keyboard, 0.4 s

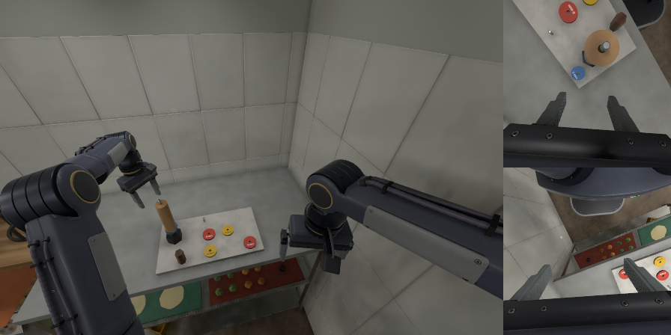R 132 438 227, 0 100 0, -100 0 8, 110. L -373 533 496, 12 99 -8, -45 -1 -89, 63. Base. Camera 1559, 0 62 79, 100 0 0

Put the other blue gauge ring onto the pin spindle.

L> d8 f79 w13 k7 e5 l13
